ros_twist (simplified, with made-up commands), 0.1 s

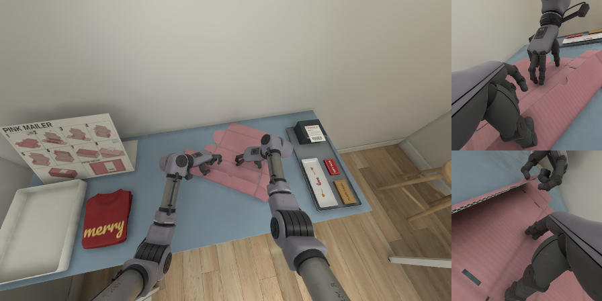R 603 -57 15, 4 2 -100, 7 100 2, 96, tips 15 -10 123, 26 105 125, 5 106 125, -11 40 66, -27 38 60. L 547 108 54, -4 -44 -90, -78 57 -24, 28, tips 12 -18 108, 24 -77 110, 5 -43 74, -11 -40 66, -27 -38 59. Base. Camera 227 9 794, 49 7 -87, 14 -99 0

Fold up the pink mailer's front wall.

right_twist: {linear: {x: 0.000, y: 0.000, z: 0.000}, angular: {x: 0.00, y: 0.00, z: 0.00}}
right_gripper: {position: 0.085}
right_thumb: {thumb_x: 0.000, thumb_y: 0.000, thumb_z: 0.000}
right_index: {index_x: 0.000, index_y: 0.000, index_z: 0.000}
right_middle: {middle_x: 0.000, middle_y: 0.000, middle_z: 0.000}
right_ring: {ring_x: 0.000, ring_y: 0.000, ring_z: 0.000}
right_little: {little_x: 0.000, little_y: 0.000, little_z: 0.000}
left_twist: {linear: {x: -0.041, y: 0.006, z: 0.090}, angular: {x: 0.00, y: 0.00, z: 0.00}}
left_gripper: {position: 0.026}
left_thumb: {thumb_x: 0.010, thumb_y: 0.007, thumb_z: 0.000}
left_index: {index_x: 0.000, index_y: 0.000, index_z: 0.000}
left_middle: {middle_x: 0.000, middle_y: 0.000, middle_z: 0.000}
left_ring: {ring_x: 0.000, ring_y: 0.000, ring_z: 0.000}
left_little: {little_x: 0.000, little_y: 0.000, little_z: 0.000}
cmd_vel: {linear: {x: 0.000, y: 0.000}, angular: {z: 0.00}}
